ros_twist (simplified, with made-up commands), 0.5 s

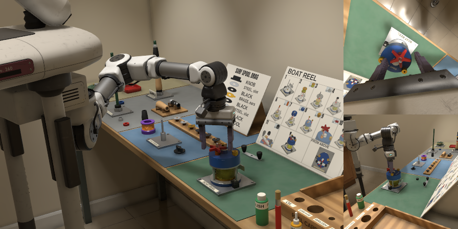R 618 -167 132, 0 0 -100, -52 86 0, 72. Camera -443 -1269 744, 60 74 -31, 76 -65 -8

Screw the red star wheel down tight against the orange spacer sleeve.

twist: {linear: {x: -0.002, y: 0.000, z: 0.000}, angular: {x: 0.01, y: 0.00, z: 2.02}}
gripper: {position: 0.072}
